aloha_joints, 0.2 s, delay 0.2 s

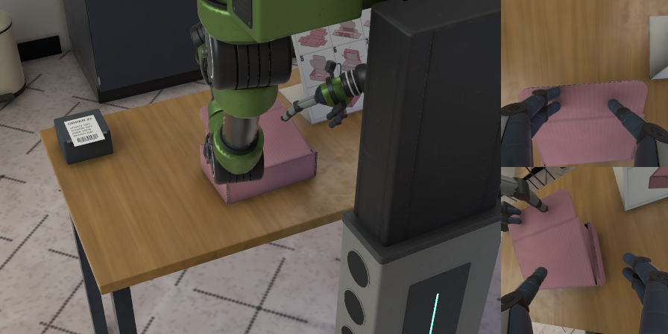R joints 4 -17 124 58 -77 85, 463 -115 954, 51 25 -82, -5 -94 -33, 111, tips 0 -64 146, 12 63 147, -12 64 147. L joints -16 22 90 38 -92 101, 607 2 958, 23 -3 -97, -15 -99 0, 68, tips 0 43 145, 12 -42 147, -12 -42 147. Torso joints 676. Base. Camera -866 661 2009, 71 -33 -62, -43 -90 -1
[-0.283, 0.376, 1.577, 0.660, -1.608, 1.757, 0.54, 0.000, 0.043, 0.145, 0.012, -0.042, 0.147, -0.012, -0.042, 0.147, 0.068, -0.300, 2.173, 1.019, -1.339, 1.486, 0.88, 0.000, -0.064, 0.146, 0.012, 0.063, 0.147, -0.012, 0.064, 0.147, 0.676, 0.000, 0.000, 0.000]

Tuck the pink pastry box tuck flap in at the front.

[-0.272, 0.408, 1.412, 0.674, -1.537, 1.694, 0.54, 0.000, 0.042, 0.145, 0.012, -0.043, 0.147, -0.012, -0.042, 0.147, -0.074, -0.200, 2.157, 0.823, -1.602, 1.150, 0.88, 0.000, -0.064, 0.145, 0.012, 0.063, 0.147, -0.012, 0.064, 0.147, 0.676, 0.000, 0.000, 0.000]
